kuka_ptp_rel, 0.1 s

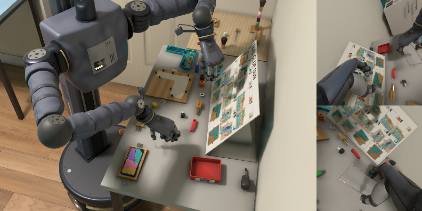R joints 96 28 -113 122 -133 50 -111, 436 12 52, 0 0 -100, 72 69 0, 54, tips 15 11 124, 23 80 125, 7 80 125, -10 40 59, -21 40 54. L joints 80 76 -60 133 82 -76 34, 431 249 223, 0 0 -100, -92 38 0, 29, tips 15 -25 125, 23 -68 126, 6 -69 126, -10 -40 66, -21 -39 60. Torso joints 612. Base. Camera 1003 -591 1099, -49 49 -72, 71 71 0

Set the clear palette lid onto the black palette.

R: PTP_REL {A1 2.37, A2 3.52, A3 0.02, A4 2.48, A5 1.91, A6 0.45, A7 -0.51}
R: GRIP(39.5)
R: SET_little({little_x -0.2, little_y 0.3, little_z -1.5})
L: PTP_REL {A1 0.22, A2 -0.27, A3 0.10, A4 -0.14, A5 0.13, A6 -0.35, A7 0.07}
L: GRIP(29.0)
SET_torso({t1 -1.5})
